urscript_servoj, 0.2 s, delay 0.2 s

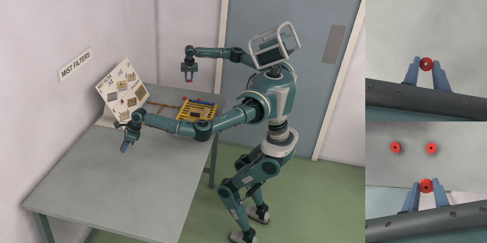R joints 95 14 -90 49 -87 94 -88, 611 -131 117, 0 -1 -100, 84 54 0, 26. L joints 86 70 -80 58 -106 72 27, 530 653 107, 33 27 -90, 62 -79 -1, 25. Torso joints 362. Base. Camera -371 1616 1171, 41 -71 -57, -86 -52 2
servoj([1.6555, 0.2440, -1.5703, 0.8521, -1.5270, 1.6444, -1.5360]) # right
rq_move(195) # right
servoj([1.4989, 1.2273, -1.3917, 1.0203, -1.8568, 1.2611, 0.4730]) # left
rq_move(196) # left
set_torso([0.362])
set_base([0.000, 0.000, 0.0000])

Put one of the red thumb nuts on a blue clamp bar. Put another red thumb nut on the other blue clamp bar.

servoj([1.6420, 0.2454, -1.5635, 0.9988, -1.5320, 1.6310, -1.8959]) # right
rq_move(218) # right
servoj([1.4696, 1.3274, -1.3997, 1.3944, -1.9356, 1.3366, 0.8195]) # left
rq_move(219) # left
